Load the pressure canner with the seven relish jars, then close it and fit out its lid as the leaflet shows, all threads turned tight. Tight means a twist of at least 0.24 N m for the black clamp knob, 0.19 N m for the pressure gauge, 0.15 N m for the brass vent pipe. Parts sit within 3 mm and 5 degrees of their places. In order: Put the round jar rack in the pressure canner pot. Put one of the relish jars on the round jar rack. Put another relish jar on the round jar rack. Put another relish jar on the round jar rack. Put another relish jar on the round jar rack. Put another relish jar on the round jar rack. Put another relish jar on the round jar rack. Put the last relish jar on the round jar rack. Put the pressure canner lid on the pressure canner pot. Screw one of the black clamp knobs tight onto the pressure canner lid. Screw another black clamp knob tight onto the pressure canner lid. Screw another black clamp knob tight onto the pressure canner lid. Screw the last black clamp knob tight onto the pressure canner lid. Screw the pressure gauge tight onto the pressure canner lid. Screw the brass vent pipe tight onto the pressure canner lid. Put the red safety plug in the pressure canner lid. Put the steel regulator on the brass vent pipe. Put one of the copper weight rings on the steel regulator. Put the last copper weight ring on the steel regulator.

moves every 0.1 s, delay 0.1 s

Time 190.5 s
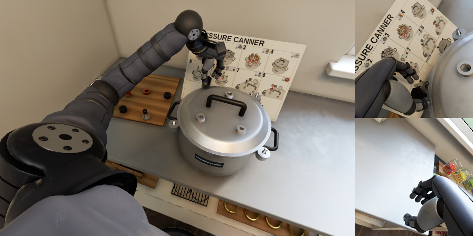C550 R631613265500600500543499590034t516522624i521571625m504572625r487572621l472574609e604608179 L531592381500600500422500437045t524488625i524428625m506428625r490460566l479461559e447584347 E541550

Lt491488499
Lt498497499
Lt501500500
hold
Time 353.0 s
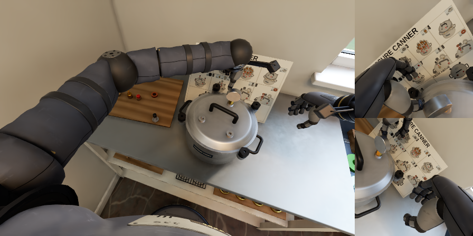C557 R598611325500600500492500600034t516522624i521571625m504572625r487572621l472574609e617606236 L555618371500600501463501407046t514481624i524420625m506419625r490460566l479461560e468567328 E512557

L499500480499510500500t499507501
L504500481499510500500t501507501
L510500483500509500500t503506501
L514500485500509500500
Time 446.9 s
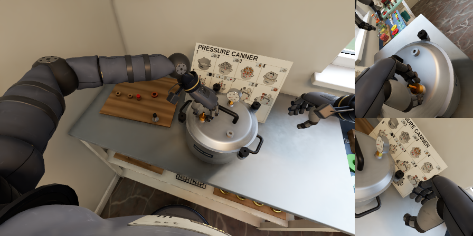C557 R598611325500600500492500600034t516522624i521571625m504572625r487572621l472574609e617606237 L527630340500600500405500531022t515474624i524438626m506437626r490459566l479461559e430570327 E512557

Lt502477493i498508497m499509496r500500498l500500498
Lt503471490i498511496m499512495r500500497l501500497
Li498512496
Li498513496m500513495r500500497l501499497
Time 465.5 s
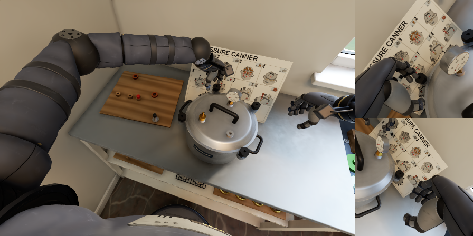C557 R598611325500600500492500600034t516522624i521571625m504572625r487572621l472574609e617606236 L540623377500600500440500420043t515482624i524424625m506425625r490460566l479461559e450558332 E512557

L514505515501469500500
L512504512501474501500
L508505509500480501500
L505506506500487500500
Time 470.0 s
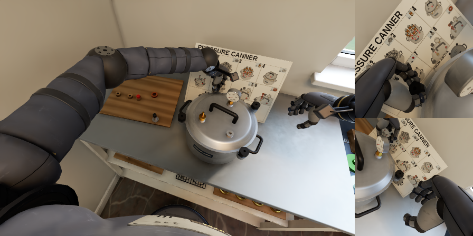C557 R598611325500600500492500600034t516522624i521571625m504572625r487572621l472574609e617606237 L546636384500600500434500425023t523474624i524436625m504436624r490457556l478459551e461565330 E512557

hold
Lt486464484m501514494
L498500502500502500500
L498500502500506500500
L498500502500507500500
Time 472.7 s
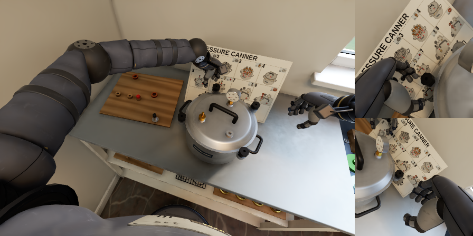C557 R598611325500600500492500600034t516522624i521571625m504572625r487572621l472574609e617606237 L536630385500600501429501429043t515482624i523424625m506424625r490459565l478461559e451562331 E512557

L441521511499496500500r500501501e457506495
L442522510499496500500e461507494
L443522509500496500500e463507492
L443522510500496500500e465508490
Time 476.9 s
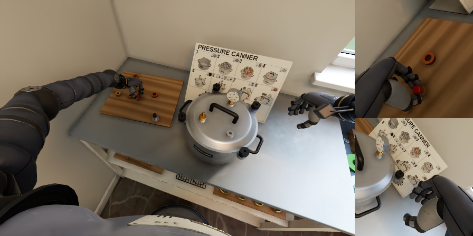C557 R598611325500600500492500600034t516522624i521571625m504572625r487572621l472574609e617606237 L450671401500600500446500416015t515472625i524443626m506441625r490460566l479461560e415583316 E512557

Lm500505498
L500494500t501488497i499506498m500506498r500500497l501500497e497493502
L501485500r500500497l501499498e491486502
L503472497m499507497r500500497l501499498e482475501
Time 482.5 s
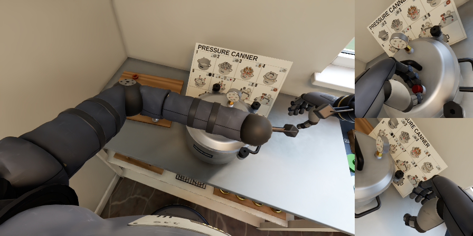C557 R598611325500600500492500600034t516522624i521571625m504572625r487572621l472574609e617606237 L551630324500600500494500400017t515471624i525440625m505439624r490457556l478458551e471582321 E512557

Lt500504500i499491500m501494501r500501504l500501503
Li499494500m501495501r500502507l501502505
Lt500495501i499504501m501503501r500501507l500502506
Li500504500r500501506
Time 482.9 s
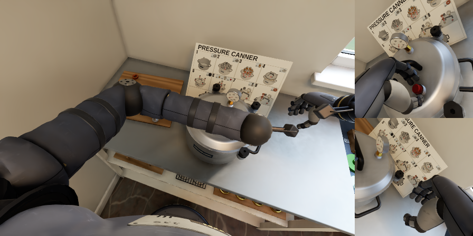C557 R598611325500600500492500600034t516522624i521571625m504572625r487572621l472574609e617606236 L551630324500600500494500400027t515475624i524432626m506432625r490460563l479461557e471582321 E512557

Li500506500m500505500l500500503
Lt500495500i500506500m500506500
Lt500495500i500505500m500505500
Lt500499500i500506500m500505500
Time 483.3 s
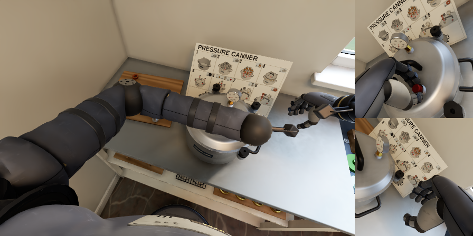C557 R598611325500600500492500600034t516522624i521571625m504572625r487572621l472574609e617606237 L551630324500600500494500400016t515470625i524439626m506439626r490460566l478461560e471582321 E512557

Li500506499m500501499
Lt500491497i499504498m500504498r500500499
Lt501481494i498507497m500508496r500500497l501500497
Lt502477492i498508497m500509496
Lt501481494i498508498m499508497r500500497
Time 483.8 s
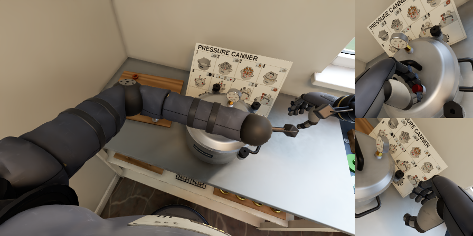C557 R598611325500600500492500600034t516522624i521571625m504572625r487572621l472574609e617606237 L551630324500600500494500400012t515468624i524441625m506441625r490460564l479461558e471582321 E512557

Li498508497r500500497l501500498
Lr500500497l501500498
L500503500m500508496r500500497l500500498
L499505500r500500497l500500498e500499501
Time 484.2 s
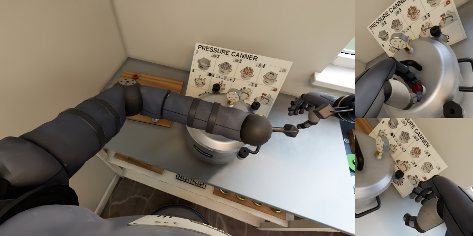C557 R598611325500600500492500600034t516522624i521571625m504572625r487572621l472574609e617606237 L551630324500600500494500400011t515468624i523441625m505441625r490460561l479461555e471582321 E512557

L499507500t502482494l500500498
L499510500t502479493i499509497m500509496r500499497l500499498
L500512501t503477492i499510497m500510496l500499498
L499512501t503475491i498511496m500511496
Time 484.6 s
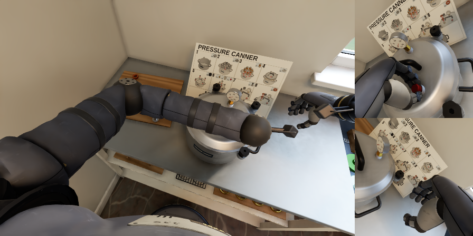C557 R598611325500600500492500600034t516522624i521571625m504572625r487572621l472574609e617606237 L551630324500600501494501400011t515468624i524442625m506441624r490460558l479460553e472582322 E512557

L499512500r499499499l500499499
hold
Lr500498499l500499499
hold
L499509500
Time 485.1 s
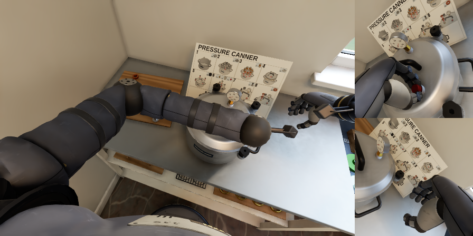C557 R598611325501600500492500600034t516522624i521571625m504572625r487572621l472574609e618606237 L551630324500600501494501400011t515468624i524443625m506442624r490458556l478459551e472582322 E512557

L499503500
L499498501
L499498501
hold
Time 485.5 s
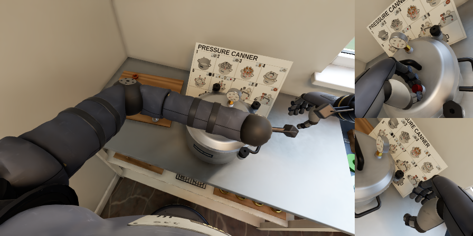C557 R598611325500600500492500600034t516522624i521571625m504572625r487572621l472574609e617606237 L551630324500600500494500400011t515468625i524442625m507441625r490457556l478458551e471582321 E512557

hold
L500499500
Lm499512494
hold
hold
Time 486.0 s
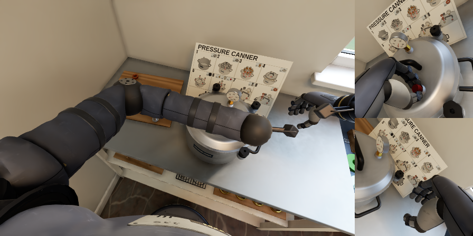C557 R598611325500600500492500600034t516522624i521571625m504572625r487572621l472574609e617606237 L551630324500600500494500400011t515468625i524442625m506441625r490457556l478458551e471582322 E512557

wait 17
Lt502476491m499513493
hold
hold
Lt501482494i498508497m500510495
Lt500494498i500503499m500503498
Lt500501500i500499500m500499500
Lt500502500i500498500m500498500
Lt500503500i500497500m500497500
Lt500504500i500496500m500496500
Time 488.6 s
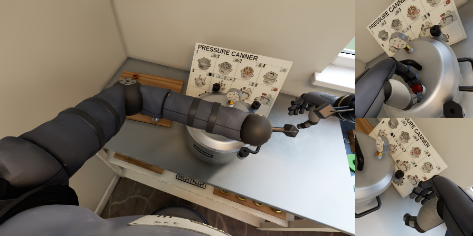C557 R598611325500600500492500600034t516522624i521571625m504572625r487572621l472574609e617606237 L551630324500600500494500400015t515470625i524440625m506439625r490457556l478458551e471582322 E512557

Lt500510500i500488500m500489500r500500503l500501504
Lt500511500i500486500m500487500r500501504l500501503
Lr500502507l501502505
Lr500501504l500500503
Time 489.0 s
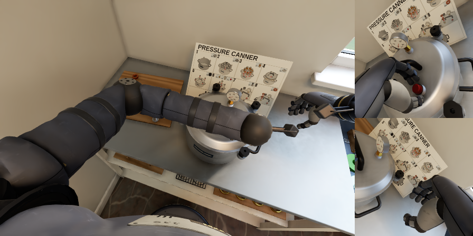C557 R598611325500600500492500600034t516522624i521571625m504572625r487572621l472574609e617606237 L551630324500600500494500400035t515479625i524429625m506429625r490458558l478459553e472582322 E512557

Lt500501500r499499503l500500503
Lr500500502l500500503
L500498500r500500502l500500502
L500490500500501500500
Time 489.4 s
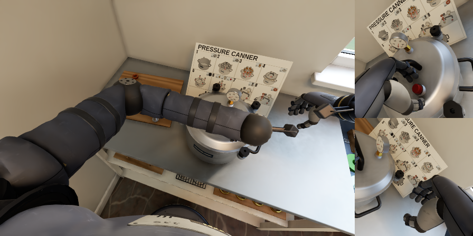C557 R598611325500600500492500600034t516522624i521571625m504572625r487572621l472574609e617606237 L551629324500600500494500400043t515482625i524424625m506424625r490459564l478460558e472582322 E512557

L500481498500503500500r500501501l501500501
L502484495500510500500r500501501
L505491491500517500500r500501501e494489506
L508498487500525500500l500501501e491489507
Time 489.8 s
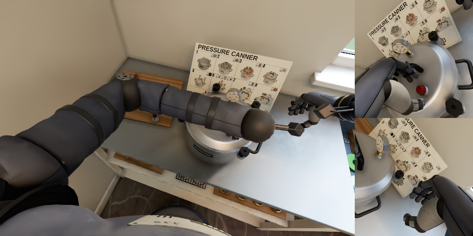C557 R598611325500600500492500600034t516522624i521571625m504572625r487572621l472574609e617606237 L552624322500600500480500402043t515482625i524424625m506424625r490460565l479460559e470578324 E512557

L509501484500531500500
L509504482500533500500
L510503482500533500500
L510503482499533500500e489492505
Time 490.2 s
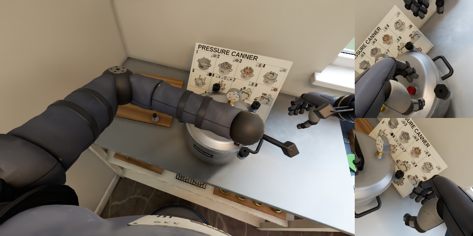C557 R598611325500600500492500600034t516522624i521571625m504572625r487572621l472574609e617606237 L556625315499600501438500422043t515482625i524424625m506424625r490460566l478461560e466575326 E512557

L510503483499532499500e491491505
L508502486500528499500
L506503488500523500500
L505503492499515500500
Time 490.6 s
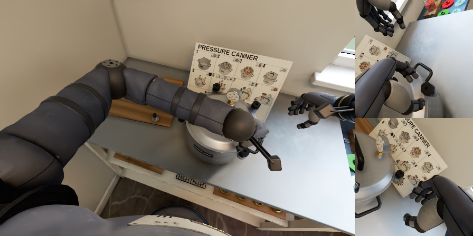C557 R598611325500600500492500600034t516522624i521571625m504572625r487572621l472574609e617606237 L560626308500600501411500454043t515482625i524424625m506424625r490460566l478461560e463572327 E512557

L503504495499509500500
hold
L500501500500501499500
hold
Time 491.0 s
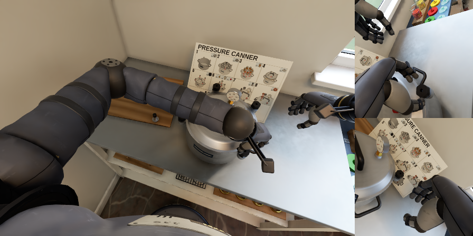C557 R598611325500600500492500600034t516522624i521571625m504572625r487572621l472574609e617606237 L561627307500600500408500461043t515482625i524424625m506424625r490460566l478461560e463572328 E512557

L499500500500500500500
hold
L500500500
L501502500
L501509500
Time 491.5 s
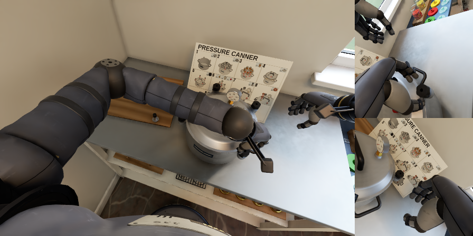C557 R598611325500600500492500600034t516522624i521571625m504572625r487572621l472574609e617606237 L561627307500600500408500461043t515482625i524424625m506424625r490460566l478461560e463572327 E512557

L500516501
L500520501
L500519501
L500511500
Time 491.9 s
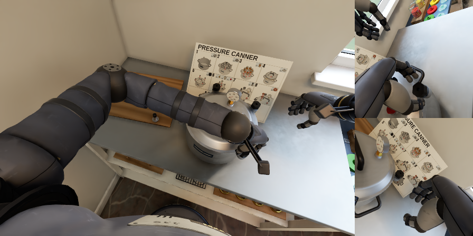C557 R598611325500600500492500600034t516522624i521571625m504572625r487572621l472574609e617606237 L561633307500600500408500461043t515482625i524424625m506424625r490460566l478461560e463575326 E512557

L500504500
hold
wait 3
Lt500494500i500505500m500505500
hold
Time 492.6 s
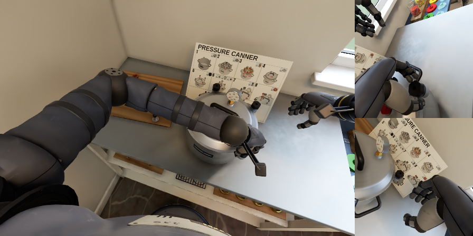C557 R598611325500600500492500600034t516522624i521571625m504572625r487572621l472574609e617606237 L561636307500600500408500461043t515482625i524424625m506424625r490460566l478461560e463577326 E512557

Lt500494500i500505500m500505500
Lt500495500i500505500m500505500
Lt500500499i500505500m500505500
Li500505500m500505500
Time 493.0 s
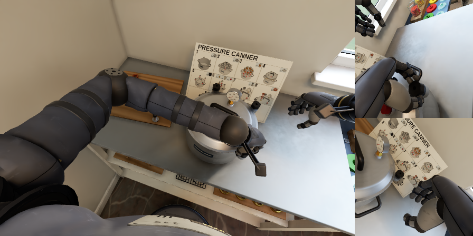C557 R598611325500600500492500600034t516522624i521571625m504572625r487572621l472574609e617606237 L561636307500600500408500461031t515477625i524430625m506431625r490460566l478461560e463577326 E512557

Lt500498500i500501500m501500500
Lt501483497i499506498m500505498r500500499l500500499
Lt503469491i498512496m499511495r500500497l501500497
Lt505461484i497518494m499517493
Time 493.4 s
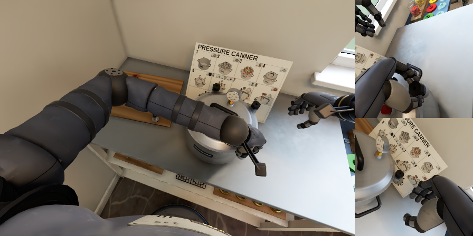C557 R598611325500600500492500600034t516522624i521571625m504572625r487572621l472574609e617606237 L561636307500600500408500461026t515475624i524433625m506433625r490460565l479461559e463577326 E512557

Lr500500497l501499497
Li497519493m500518492r500500497l501499497
L501499500500503500500e500494502
L501499500500507500500t505463484r500500497l500500498
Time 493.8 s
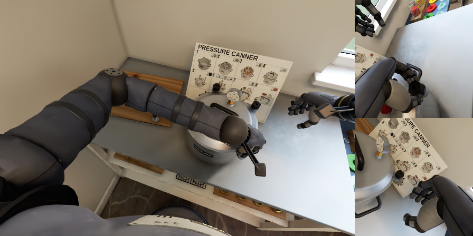C557 R598611325500600500492500600034t516522624i521571625m504572625r487572621l472574609e617606237 L561636307500600500407500463025t515474624i524433625m507434625r490460561l479460555e463577326 E512557

L501499500500511500500
L501500500500515500500m499517493r500499497l500500498
L501500500500517500500
L501500500500518500500
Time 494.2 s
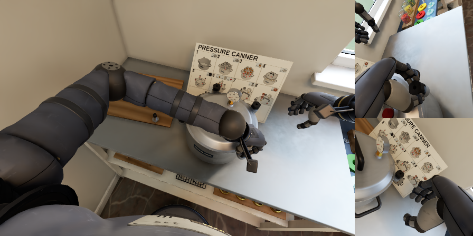C557 R598611325500600500492500600034t516522624i521571625m504572625r487572621l472574609e617606237 L561636308499600501402500482024t519474624i523433625m506435624r491459558l479460553e462573327 E512557

L501500499499517500500t499463484i498520493r499499499l500499499
L501499499499517500500e502485504
L501499498500516499500t494463484m500514494r499499499l500499499
L501499498500514499500
